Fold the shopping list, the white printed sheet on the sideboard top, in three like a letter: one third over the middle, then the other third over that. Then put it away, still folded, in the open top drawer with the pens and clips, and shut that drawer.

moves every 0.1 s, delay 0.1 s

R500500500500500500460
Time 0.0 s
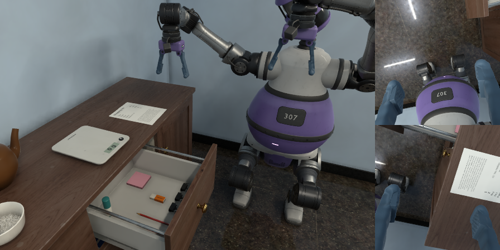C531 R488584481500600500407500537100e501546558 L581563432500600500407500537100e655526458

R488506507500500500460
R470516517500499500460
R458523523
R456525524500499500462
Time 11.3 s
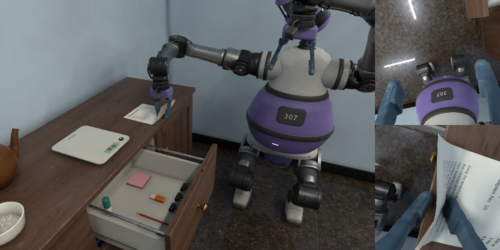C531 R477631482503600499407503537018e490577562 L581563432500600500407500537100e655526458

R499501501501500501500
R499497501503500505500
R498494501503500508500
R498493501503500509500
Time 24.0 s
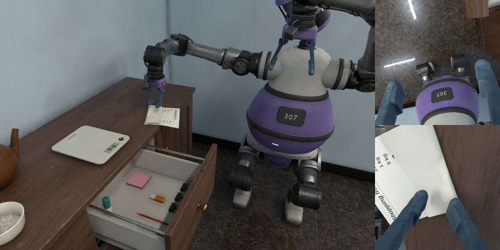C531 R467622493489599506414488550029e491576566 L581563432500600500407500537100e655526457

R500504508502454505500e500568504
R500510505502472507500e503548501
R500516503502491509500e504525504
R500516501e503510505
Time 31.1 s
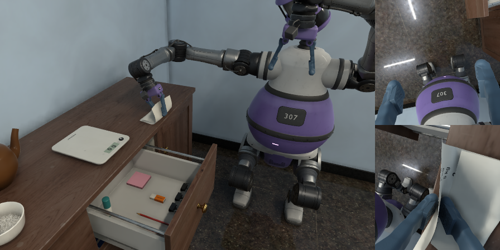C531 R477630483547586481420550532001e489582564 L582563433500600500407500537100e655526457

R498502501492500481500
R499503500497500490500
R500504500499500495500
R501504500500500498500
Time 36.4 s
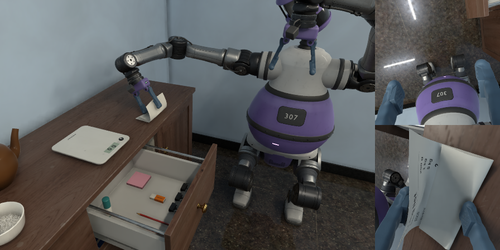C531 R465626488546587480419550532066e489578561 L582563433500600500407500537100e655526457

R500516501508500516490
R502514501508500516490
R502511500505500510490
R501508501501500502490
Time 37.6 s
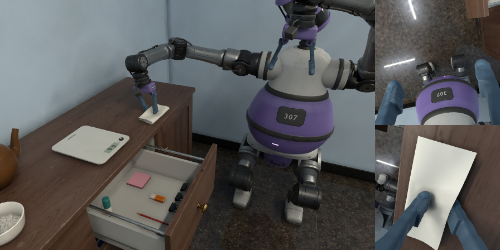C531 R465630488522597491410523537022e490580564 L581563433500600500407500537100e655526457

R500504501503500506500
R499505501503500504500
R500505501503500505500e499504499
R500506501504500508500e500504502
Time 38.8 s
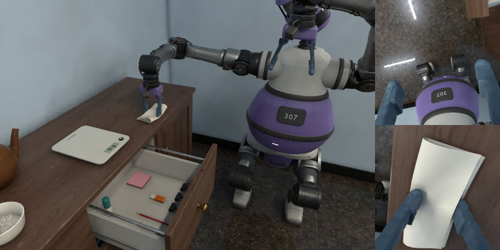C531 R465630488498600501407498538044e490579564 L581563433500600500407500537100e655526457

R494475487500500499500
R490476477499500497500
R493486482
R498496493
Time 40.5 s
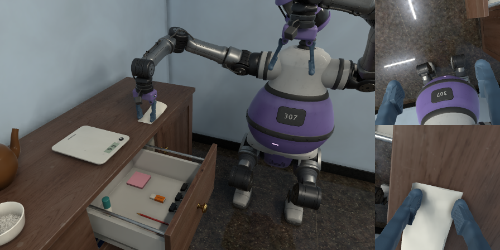C531 R460630476497600502407497538044e490566549 L581563432500600500407500537100e655526457

R515481533500500499500
R521491549499500498500
R524496552499500498500
R520502543e503584526
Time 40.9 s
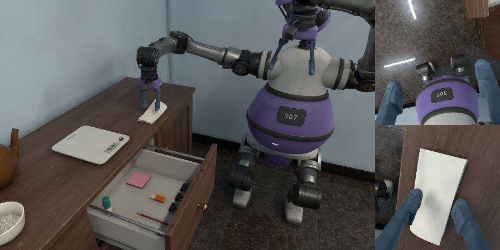C531 R465622488498600500407498538044e490576564 L581563433500600500407500537100e655526457

R510516523502500501500
R502526509503500502500
R500524501
R501511500 L500500500
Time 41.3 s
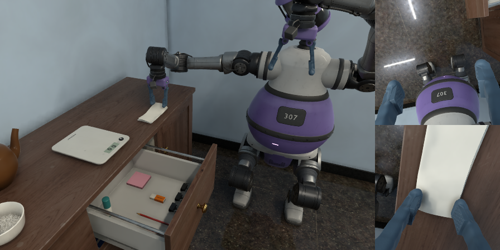C531 R471627499497600500407497538044e492602571 L581563432500600500407500537100e655526457

R501488500501500500500
R500474492500500499500
R499477471498500495500
R497486458497500492500
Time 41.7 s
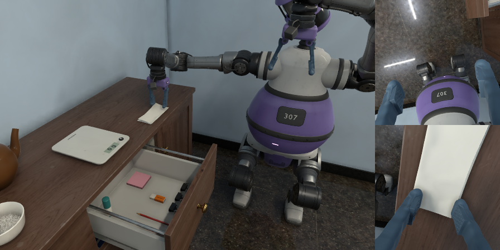C531 R471624498497600501407497537044e491597570 L581563432500600500407500537100e655526457

R497492469
R499498487
hold
R500500500499500499500
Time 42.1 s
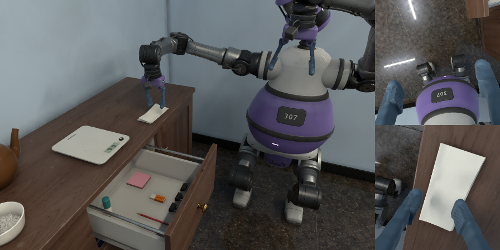C531 R470620486504600499407504538044e490573563 L581563432500600500407500537100e655526457

hold
R500500500
R500502500
R500512500500501500500
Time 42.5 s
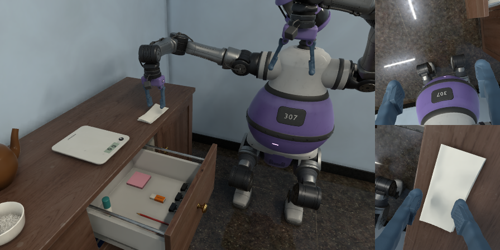C531 R470620486505600498407506537044e490574563 L581563432500600500407500537100e655526457

R500524500500502500500
R500525500500502500500
R500520500
R500511500
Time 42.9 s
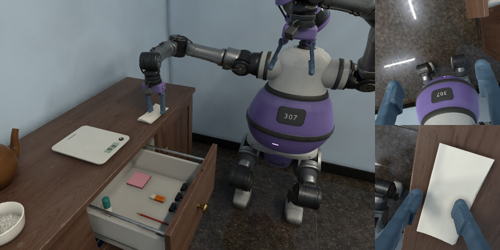C531 R470628486505600498408505539044e490577564 L581563432500600500407500537100e655526457

R501505500
R506504498
R512504495500499499500
R520504492500498499500
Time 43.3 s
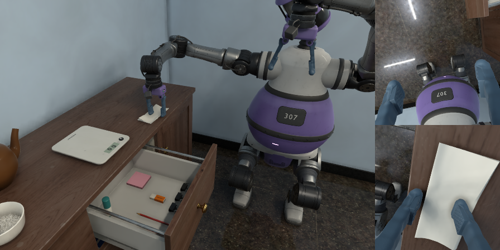C531 R471630485504600498408505540044e490577564 L582563433500600500407500537100e655526457

R526504490
R525504491500499499500
R519504493
R511504496500499498500
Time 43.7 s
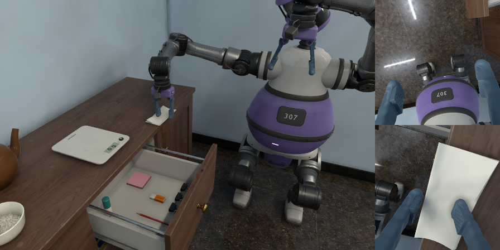C531 R480630482503600498408504538044e490574562 L582563432500600500407500537100e655526457

hold
hold
hold
R501489500500500501500
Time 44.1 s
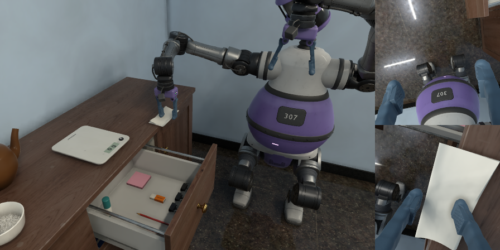C531 R483630481504600499407504537044e490573561 L582563433500600500407500537100e655526457

R502476500502500506500
R505477498507500517500e505472486
R510487496512500528500e510457471
R515494494514500533500e516448457
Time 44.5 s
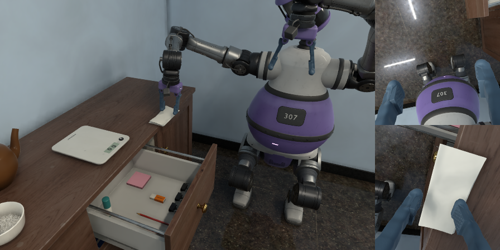C531 R484623480485599506408484537044e491566558 L581563433500600500407500537100e655526457

R517497493514500534500e522449444
R514502494514500534500e525459434
R509509496513500534500e520482431
R500519500512500530500e511506437
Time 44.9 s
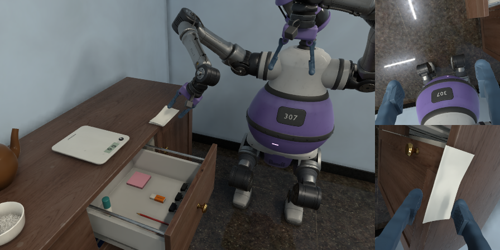C531 R491623478438575525431433528044e500545535 L582563432500600500407500537100e655526457

R492527503510500524500e502522449
R486519505505500514500e496519477
R483507507
R484501508500500500500
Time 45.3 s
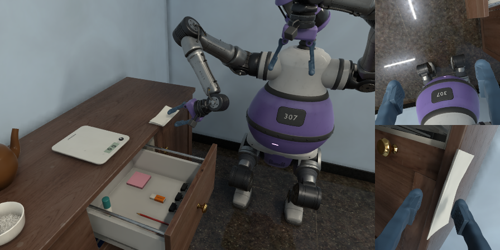C531 R487631479420550533454413519044e503551514 L581563432500600500407500537100e655526457

R487500505
R493500502
hold
hold
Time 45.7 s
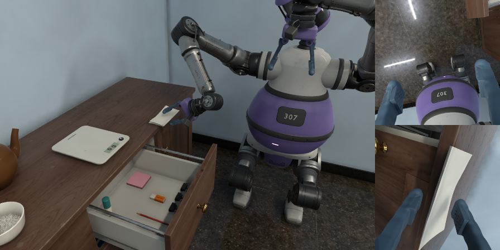C531 R482631481420550533454413519044e501551518 L581563432500600500407500537100e655526457

hold
R500500500500500500460
R500500500500500500460
R500500500500500500460
R500500500500500500470
hold
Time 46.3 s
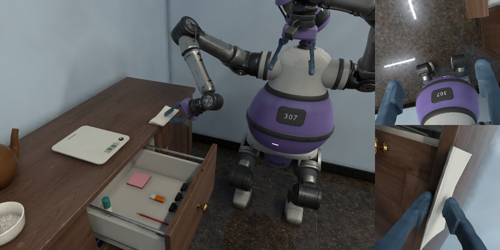C531 R482631481420550532454413519003e501551518 L581563432500600500407500537100e655526457

hold
R500498501
R499493501
R501485499498500495500
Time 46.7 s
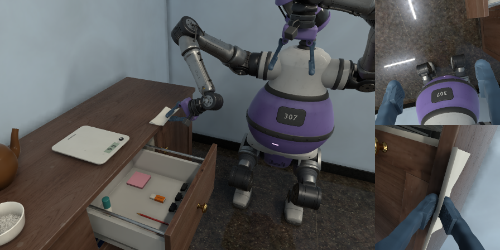C531 R482631481420550532454413519001e501551518 L581563432500600500407500537100e655526457

R504475498495500487500
R507470497492500481500
R510469496491500479500
R511474496492500481500
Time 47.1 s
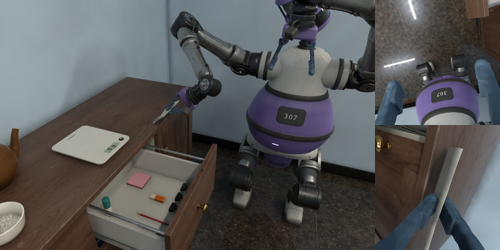C531 R484621480430565528440424524001e499548532 L581563432500600500407500537100e655526457

R510480496494500485500
R506487497497500491500
R502494499
hold
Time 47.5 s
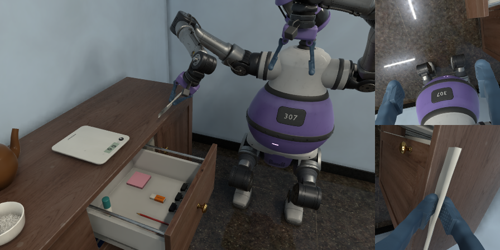C531 R488612478446582521424442530001e498549542 L581563432500600500407500537100e655526457

hold
hold
R505496516495500488500
R509492532491501477500
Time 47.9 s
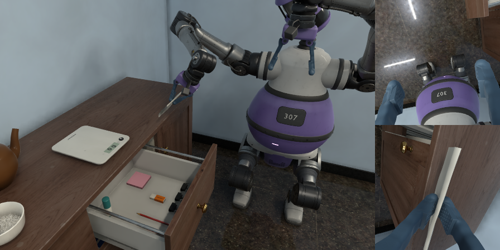C531 R488611479448583521423444531001e498549542 L581563432500600500407500537100e655526457

R510490539489501473500e487553562
R511490535490500474500e490563547 L500500500
R509493523494499482500
R504498512498500491500
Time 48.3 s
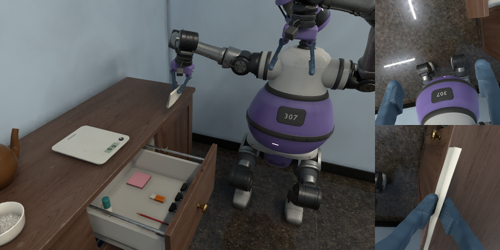C531 R493607494483598505409483537001e492571567 L582563432500600500407500537100e656526457

R502498507499501495500
R501497507498500496500e500512503
R501498507498500495500e501509505
R502498505499500495500e500509504
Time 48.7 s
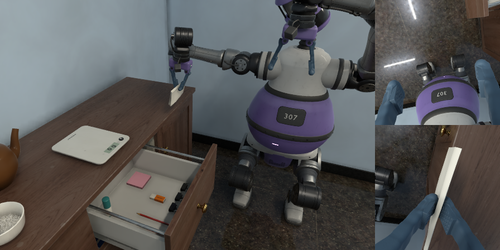C531 R493606498491600503408491537001e491581570 L581563433500600500407500537100e656526457

R503498505499500496500e501504505
R502498505499500496500e502500506
R502497506498500496500e503499509
R501499505498500496500e503500508
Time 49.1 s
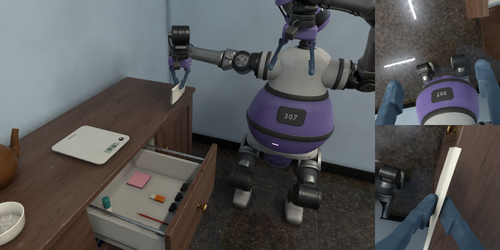C531 R494605500498600501407498537001e492584572 L581563432500600500407500537100e656526457

R501499503
hold
hold
R503500480488499505500
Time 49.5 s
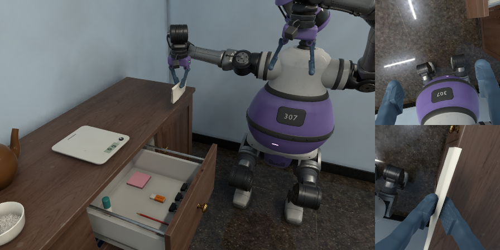C531 R495605501501600500407501537001e493583574 L581563432500600500407500537100e655526457

R505500461477497510500
R504500456482489511500 L500500500
R501501457492481511500e480545449
R498504454498476511500e482545438
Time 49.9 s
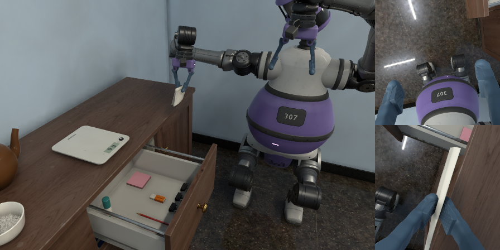C531 R496605486490597477404496526001e492585572 L582563433500600500407500537100e655526457

R498504451500474512500e490524443
R498505449500473513500e495508454
R496508446499473513500e498505461
R493510445499473513500
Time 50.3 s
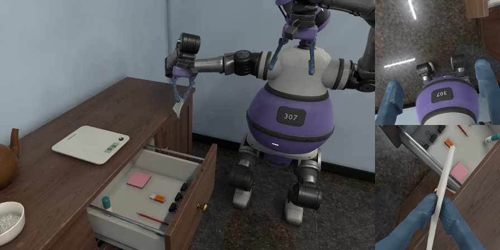C531 R495607464483594471403479487001e487598548 L581563432500600500407500537100e655526457

R492512444499473513500
R490513442499473513500
R488515440499473513500
R486517438499473513500
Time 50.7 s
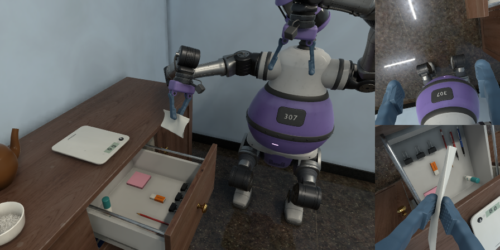C531 R492612439479591463422462451001e488602529 L581563433500600500407500537100e655526457

R484518437498473513500
R481520435498473513500
R478521434499473513500
R483516453499481510500
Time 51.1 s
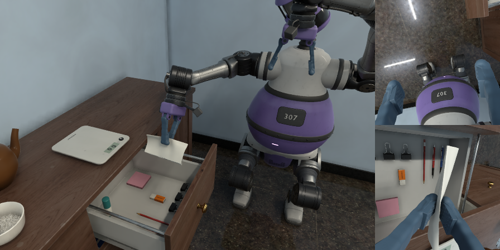C531 R485620411480587454456450425001e493605512 L581563433500600500407500537100e655526457

R492508481
R497501498
hold
hold
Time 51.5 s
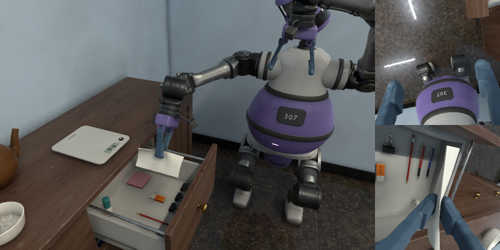C531 R482623403480585451468447421001e497605504 L581563433500600500407500537100e655526457

R499501500
hold
R500500500e497492504
R500500500500499500500e494483507
Re494481507
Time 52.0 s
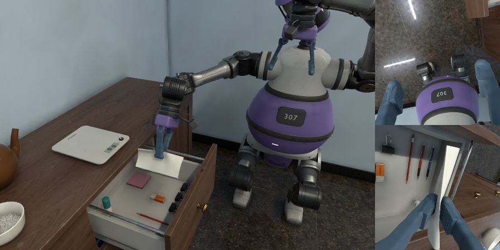C531 R482623402480585451468447421001e496603505 L581563432500600500407500537100e655526457

Re495482507
Re496481505
Re496479506
Re497479505 Le500501500
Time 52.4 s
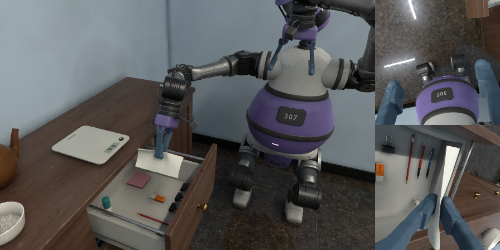C531 R482623402480585451469447421001e494595508 L581563432500600500407500537100e655526457

Re499481503
Re500481502
Le500498501
hold
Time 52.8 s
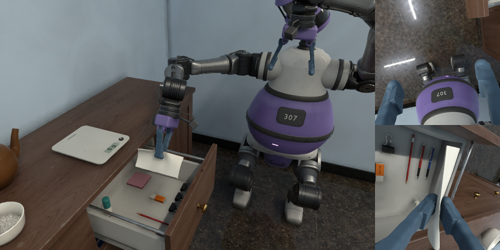C531 R482623402480585451469447421001e493586509 L581563432500600500407500537100e655527457

hold
hold
hold
R499515496
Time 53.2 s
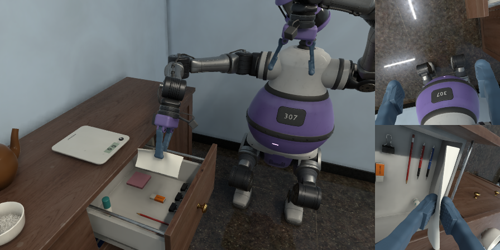C531 R482623402480585451469447421001e493585509 L581563432500600500407500537100e655526458

R497531492
R496538490
R496538490
R496547490
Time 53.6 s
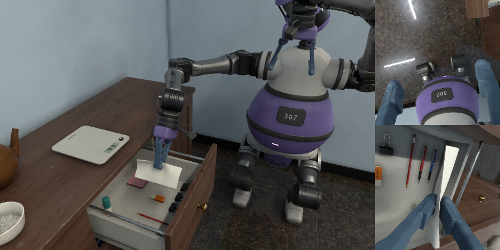C531 R481634400480585451469447421001e494590507 L581563432500600500407500537100e655526458

R496558490e507522488
R497561493e508522489
R498555496499501500500
R500548501
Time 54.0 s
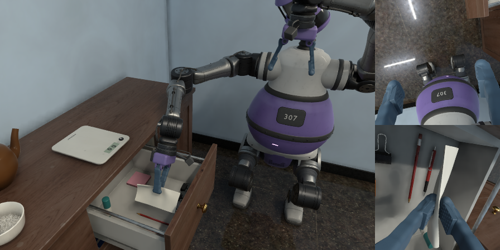C531 R479657396481585451469447421001e497599502 L581563432500600500407500537100e655526458

R503543506
R504533511499500501500
R506524515498500501500
R506519516498500501500
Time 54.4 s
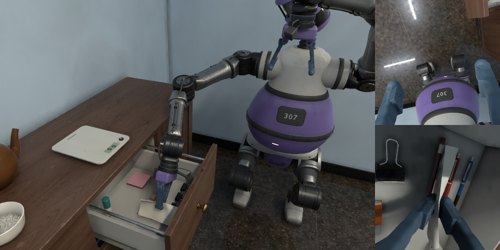C531 R480676398480584450468446422001e499607502 L581563432500600500407500537100e655526457

R506515514
R504509509499499500500
hold
R500500500500500500500
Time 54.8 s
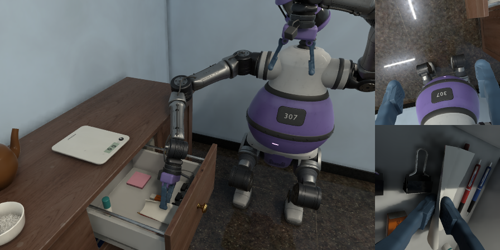C531 R482683403479583448469444423001e496610508 L581563432500600500407500537100e655526457

hold
hold
hold
R500500500500500500529
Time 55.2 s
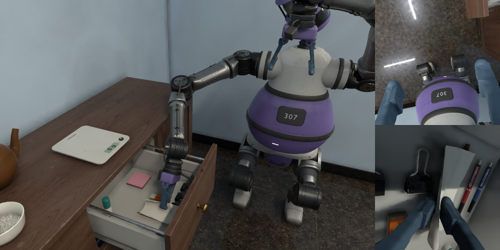C531 R482683404479583448469444423001e496610508 L581563432500600500407500537100e655526457

hold
hold
hold
hold
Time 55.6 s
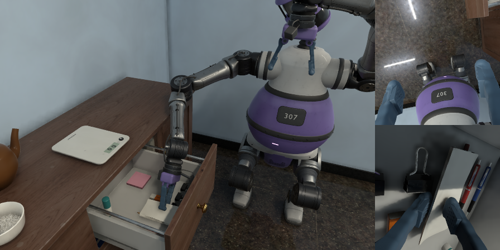C531 R482682403479583448469444423029e496610508 L581563432500600500407500537100e655526457

hold
R500497503
R502491507e494491507
R504482510
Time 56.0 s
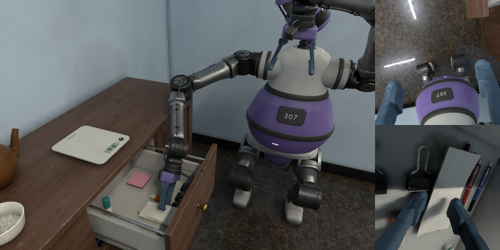C531 R482682405479583448469444423030e496610508 L581563432500600500407500537100e655526457

R506472513
R505462513501500500500
R503452509503500499500
R502443504505500498500
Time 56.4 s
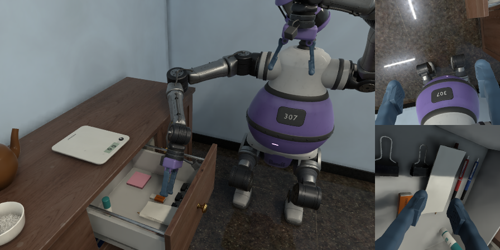C531 R485668410479583449469445423030e492603515 L581563432500600500407500537100e655526458

R501436502506500497500e498473500
R503437502506500498500e500473496
R505442502506500500500e503474492
R518450500508500502500
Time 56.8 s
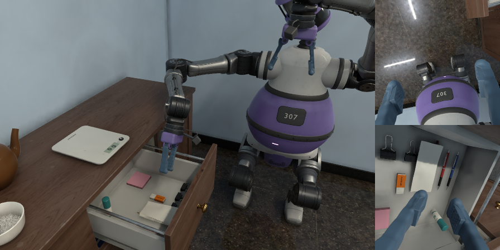C531 R486641411481588456467452419030e491592516 L581563433500600500407500537100e655525457

R538455497509501503500
R554466495510501505500
R560483495511501506500
R559499494512501506500e525487460
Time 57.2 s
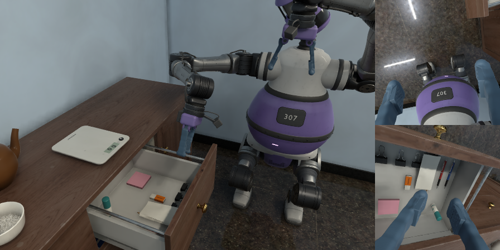C531 R503624410476592468469461413030e495582507 L581563433500600500407500537100e655527458

R556509493511501506500e529490458
R547523492508501505500
R534542492
R516551495501500500500
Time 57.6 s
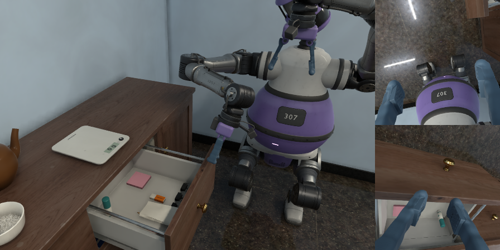C531 R526631407467593481471471409030e506579490 L582563432500600500407500537100e655526458

R498547501
R490532504
R493514503
hold
